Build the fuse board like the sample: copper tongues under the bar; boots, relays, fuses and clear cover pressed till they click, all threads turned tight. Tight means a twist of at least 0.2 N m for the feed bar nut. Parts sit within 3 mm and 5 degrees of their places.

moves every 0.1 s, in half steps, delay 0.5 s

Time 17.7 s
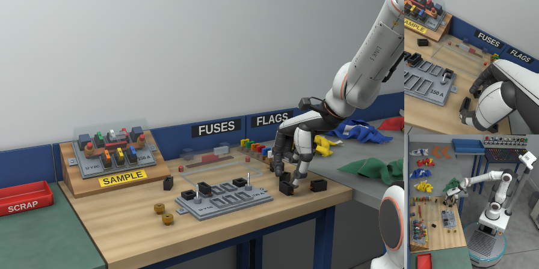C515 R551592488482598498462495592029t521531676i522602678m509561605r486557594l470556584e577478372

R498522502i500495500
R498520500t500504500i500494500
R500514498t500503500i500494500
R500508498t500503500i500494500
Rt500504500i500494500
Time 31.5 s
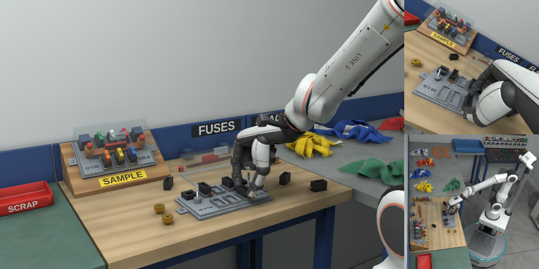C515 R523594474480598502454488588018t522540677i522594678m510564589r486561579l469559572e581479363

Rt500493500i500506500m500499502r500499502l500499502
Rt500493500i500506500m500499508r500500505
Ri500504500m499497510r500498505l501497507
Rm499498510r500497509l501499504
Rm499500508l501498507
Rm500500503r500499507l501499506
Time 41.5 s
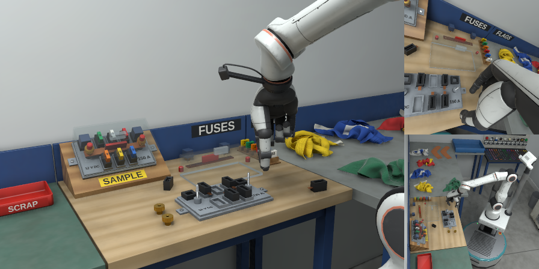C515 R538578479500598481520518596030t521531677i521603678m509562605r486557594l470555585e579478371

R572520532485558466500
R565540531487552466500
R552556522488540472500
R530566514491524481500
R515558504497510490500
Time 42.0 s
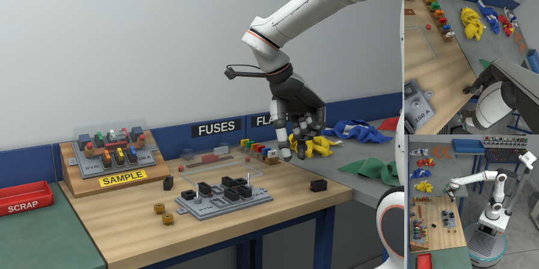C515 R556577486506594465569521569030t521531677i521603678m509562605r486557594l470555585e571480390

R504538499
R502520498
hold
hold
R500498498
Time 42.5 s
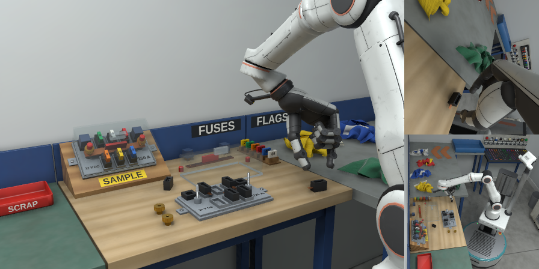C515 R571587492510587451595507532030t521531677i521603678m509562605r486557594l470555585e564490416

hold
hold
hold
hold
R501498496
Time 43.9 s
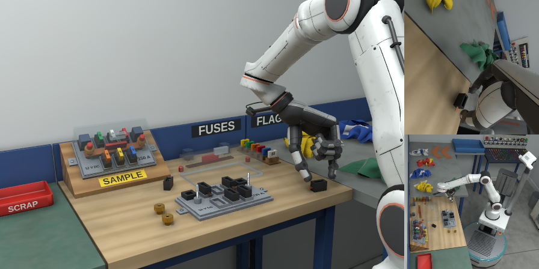C515 R572593492511586451595505531030t521531677i521603678m509562605r486557594l470555585e564491419

Rt500501499i500497499
Rt501505499i501493498m500500499r500500498l500500499
Rt501510498i501489497m500499495r500500496l501500496
Rt501514497i501488497r500500496
Rm500500495r500500496l501501496
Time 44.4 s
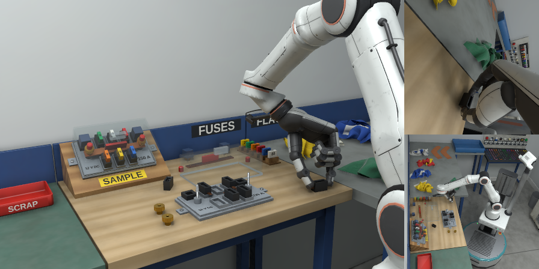C515 R572598492512586451595504531019t521537677i522595679m509562605r486557594l470555585e563492420

Rt501514497i502488497m500500495r500500496l501501496
R500490498t500509498i501491498r500500496
R498478498500496500500t500506499i500494499m500500496r500501496l500501497
R485462496503488504500i500494499m500500496r500501496l500501497
R466454491507478507500m500501496
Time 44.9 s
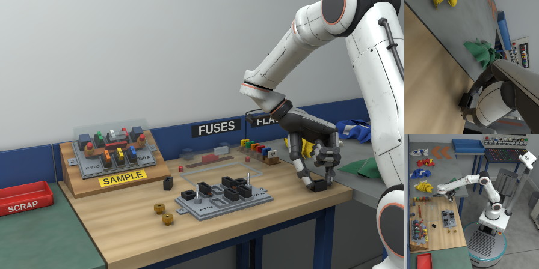C515 R572598492512586451595504531017t521538677i522593678m509561601r486557590l470555582e563492420

R443454486512462510500i501493498r499502498l500501498
R427460485512450512500t500508498i501492498m500502498r499502498l500501498
R419468484512444510500t501510498i502490498m500501498r499502498
R417474484513440508500t501511498i502490498m500501498r500502498l500501498
R414476483511438508500t501512497i502488497m500500498r500502498
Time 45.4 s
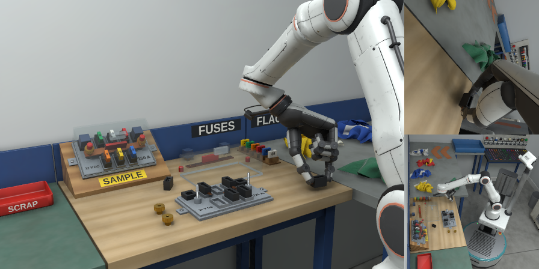C515 R571593492513587452594505535018t521538677i521593678m509562595r486558585l470557576e563491417

R414478481509438507500t501513497i502487497
R414480483509438503500
R412480483506438499500
R414480483503438495500r499500499
R414482483503438493500
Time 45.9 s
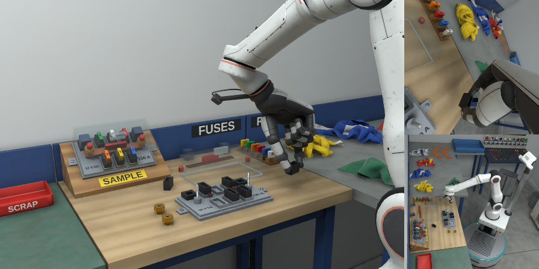C515 R552584490524592470567506574018t521538677i522593678m509563591r486560581l469559573e565482397

R415484485503438491500
R417492484500440488500
R421514486498444486500
R427536487498448486500
R450554491499464490500
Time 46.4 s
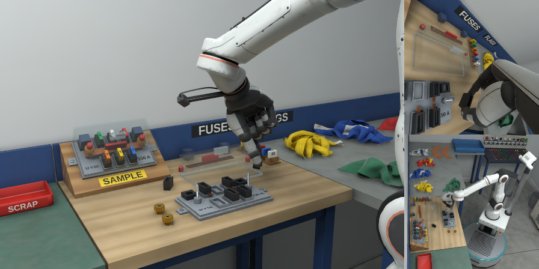C515 R529578487536593494514501599018t521539677i522593678m509563590r486561580l469559572e569479384

R477558495499484496500
R494550499498494500500
R500532500
R502512500
Rt501511498i501489497m500501499
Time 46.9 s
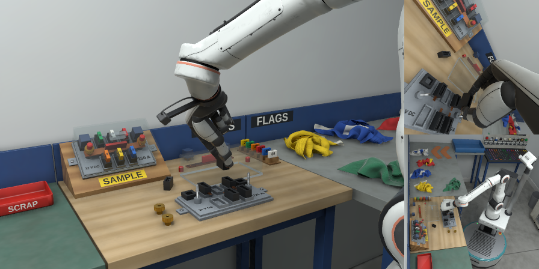C515 R508580484546587516460504592018t521539677i522593678m509563589r485561580l469559572e568479383

R502500500t501507499i500493498
Rt501506499i500494498m500500501r500500501
Rm500499502l501499501
Rm500499503r500500502l501499502
hold
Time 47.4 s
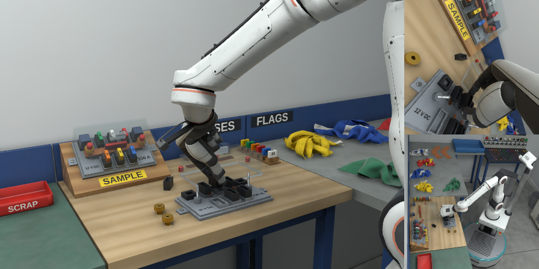C515 R505590484546587519453505588018t521539677i522593678m509563589r485561580l469559572e564480386

hold
hold
R502502500498500500500
R504504501496502501500
R504508501
R502510500
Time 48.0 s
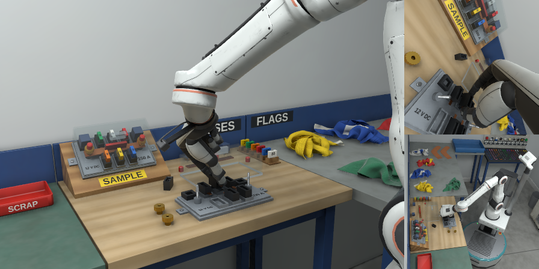C515 R505590484546587519453505588019t522538677i521593678m509563592r485560582l469558574e564480386

R502512498
R502510498
R502508498i501493499r500499500
Rt500506499
hold
R500498500m500500501
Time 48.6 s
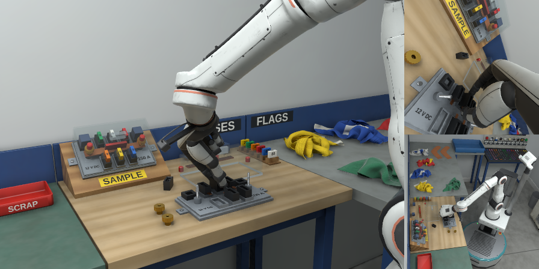C515 R505592484546587517454507589019t522538677i521593678m509563592r485561582l469558574e563480387

Rt500504499i501494499
Rt500502500i500498500m499500500
Rt500499500i500501500m500500499
Ri500502500
Rt500498500i500502500
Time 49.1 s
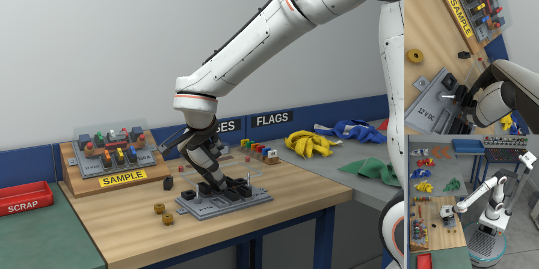C515 R505594484546587517454507589018t521539677i521594678m510563592r486560582l469558574e562481388

Rt500498500i500503500
Rt500496500i500504500
hold
R502498498i500503500
Rt501497500
hold
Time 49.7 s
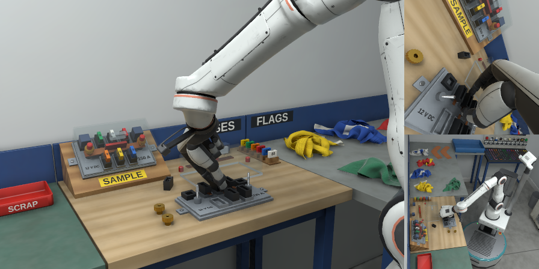C515 R505594484546587517454507589022t521537677i521596679m510563591r486560582l469558574e562481388

Rt501496500i500499500
R502498498
R502488498l499500500
R502478498t501496501r501500500
R500474500t500500501m500499505r501499503l500499502
R500476500t500502500m499500508r501498506l500501504
R502484500m499499510r499499506l502498507
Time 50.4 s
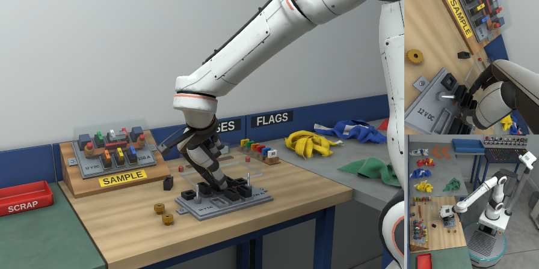C515 R505594484546587517454507589025t521535676i521600679m510563591r486560582l469558574e562481388

Rm500500508r499500505l501499504
Rm500499505r499501504l501499503
Rm500500503r500500503l500500502
R500496500t500498500i500502499m500500502r500500503l500500502
R500488500t500497500r500499502l501500502
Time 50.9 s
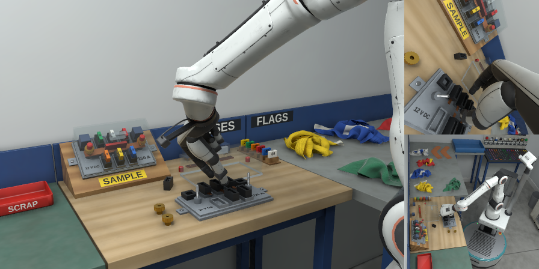C515 R505589484546587517454507589027t522532677i521599679m509562596r487558585l468558576e564480386

R498478500500500502500r500499502
R492462503501504506500l501499501
R481450511502512512500t500499500l500499501
R461454522504524524500l500499501
R440470533507538533500
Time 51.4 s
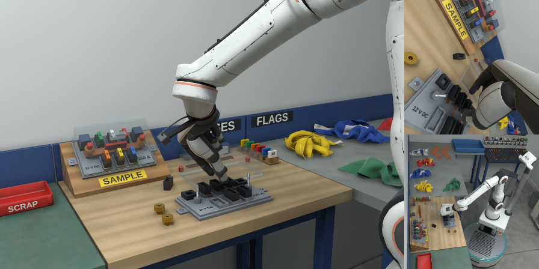C515 R505588484546587517454507589026t522534677i522600678m509561604r486558592l469556582e565480386

R429496541506546540500
R424516544504548542500
R427530541500546538500
R435536536497542535500
R453544525498532527500
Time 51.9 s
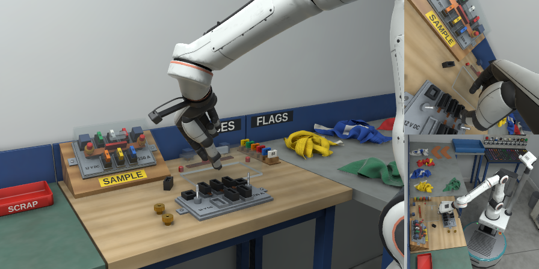C515 R498578488535593514466499594029t522531677i522602678m509561605r486557594l470555584e563480387

R472546516500518516500
R487536506501508508500
R496524501
R502510498
hold
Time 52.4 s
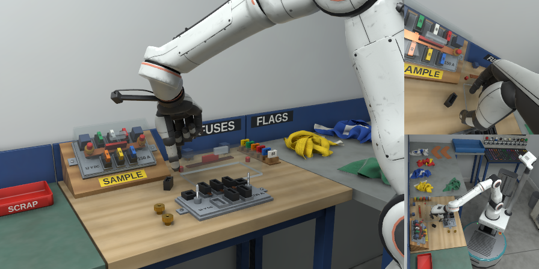C515 R477585498506600505512495599029t522531677i522602678m509561605r486557594l470555584e548487400

hold
hold
hold
hold
R502510500t500505500i500497500
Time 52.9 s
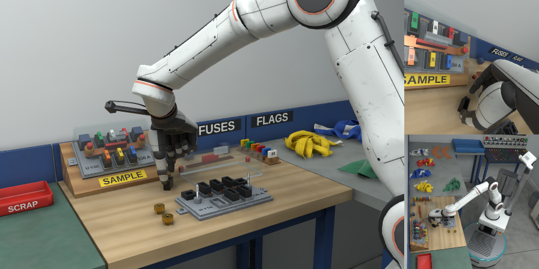C515 R474593500501600505518495598029t522531677i522602678m509561605r486557594l470555584e545489402

R502520500500498500500
R502522498t500505500i500497500
R502514498t500504500i500497500
Rt499504500i499497500
R502500500t499504500i499497500
Rt500504500i500496500
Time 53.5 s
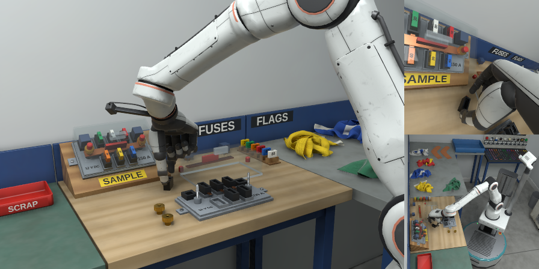C515 R474594500501600505517495598027t522533677i522600678m509561605r486557594l470555584e545489402

Rt500504500i500496500
Rt500502500i500498500
Rt501506498i501494498m500500498r500500497l501500498
Rt501511497i502489497m500500495r500500496l501501496
Rt501512497i502489497r500500496
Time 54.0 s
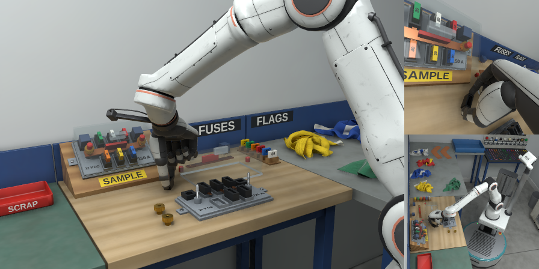C515 R474597500501600505517495598018t521539677i521597678m509561605r486557594l470555584e544490403

R502490498i501489498m500500495r500500496l501501496
R504478497m500500496r500500496l501501497
R509458491500496500500m500500496r500501496l501501497
R519446481500490500500m500500496r500501496l500501497
R537442462500478500500m500500496r500501496l500501497
R554450445498470500500m500500496r500501496l500501497
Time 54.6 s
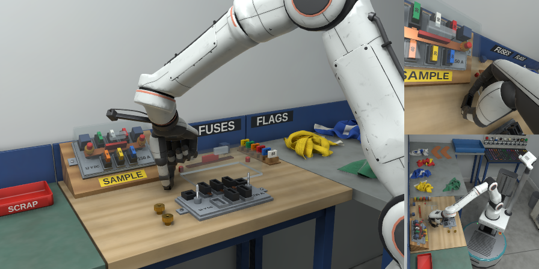C515 R474597500501600505517495598016t521541676i522595677m509561601r486557590l470556581e544490403

R565460434498464500500m500501496r500501496l500501497
R570470427498458500500
R572480426498458500500m500502498r499502498l500501498
R572488426498458500500
R570502429500460500500
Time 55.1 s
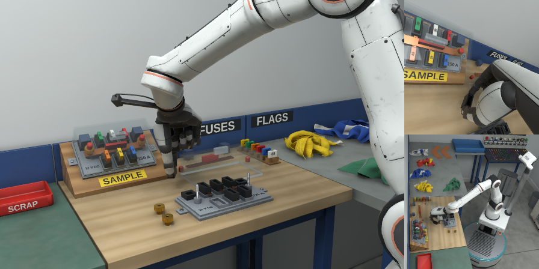C515 R478586495501600505508495600016t522541676i522595678m509562594r486558584l470558576e553484396

R561516436500464500500
R544534455498474500500
R525548476496486501500
R509544491496494499500
R501530496
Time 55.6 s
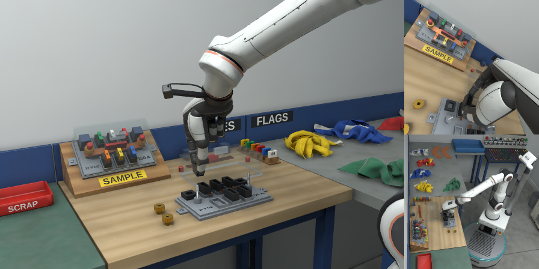C515 R496579476498600505470495595017t522541676i521595678m509564590r486560580l469560572e579478373

R500514498m500500499r500501499
hold
hold
hold
R502502498497500505500
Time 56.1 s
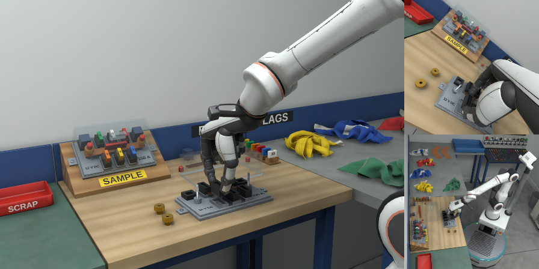C515 R507588466497600504451495587017t522541676i521595678m509564590r486560580l469560572e586480363

R504506497495500509500
R504508499
R502510500
R500514500
R500512500
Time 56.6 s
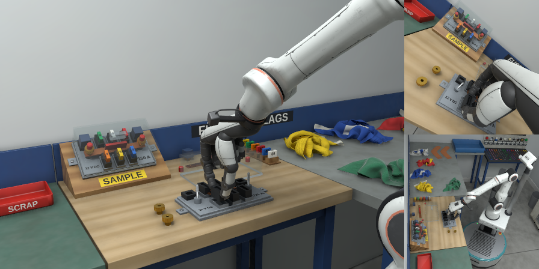C515 R506590465497600503451495587017t522541676i521595678m510564589r486561579l469560572e585479364

R500506500
hold
hold
Rt501506499i501495499
Rt500499500i500499500
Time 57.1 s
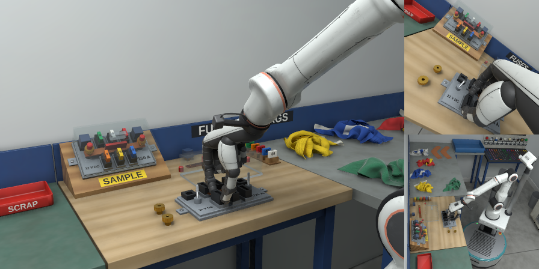C515 R507593465493600502451495587017t522541676i521595678m510564589r486561579l469560572e584479365

Ri500501500
Rt500499500i500502500
Rt500498500i500502500
Ri500503500
Rt500498500i500502500
Rt500497500i500499500m500499505r500498503l500499502
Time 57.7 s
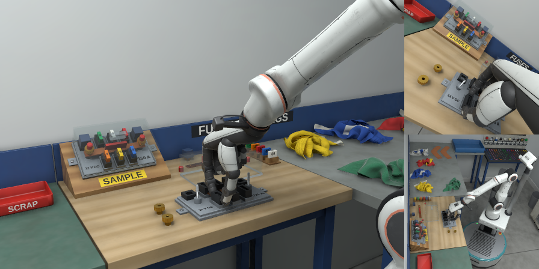C515 R507593465493600502451495587020t521539677i521596678m510564589r486561579l469560572e584479365

Ri500499500m500498510r500497509l501497508
Rm500497511r500499507l501498505
R502494500m499499510r500499504l501496505
R502482500m499501507r500500503l501498504
R503464504500502500500m500500503l501498504
R503442510500506500500m500501502r500500503
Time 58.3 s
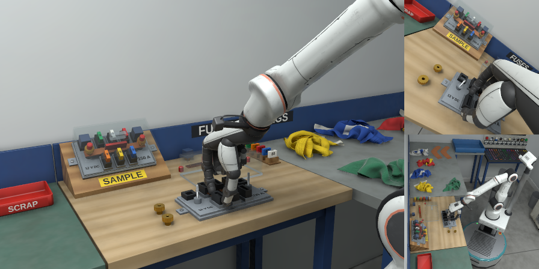C515 R507593465493600502451495587023t521536677i521598678m510563591r486559581l469559573e584479365

R513434530498514500500r500500503l500500502
R523438561496528501500m500501502r500500503
R534454588496542499500r500500503l500501502
R538476603496548499500
R540492607496550499500
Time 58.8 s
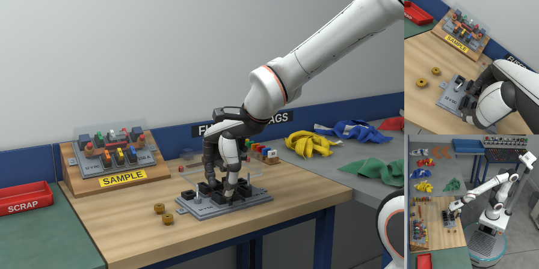C515 R507588466493600502452495588023t521535677i522599678m509561604r486558590l470555582e585480363

R541500609498552498500
R540502607497552496500
R543502609497552496500
R543502609499552496500
R542502607499550496500
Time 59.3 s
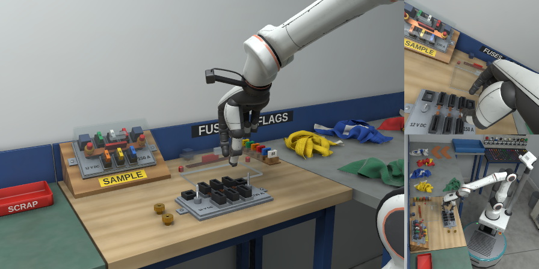C515 R515576486492600500484499599024t521535677i522599678m509562605r486558594l470555584e581479368

R540502605497550496500
R540502607497552496500
R540504605499550496500
R539504597499546496500
R536508588499544496500
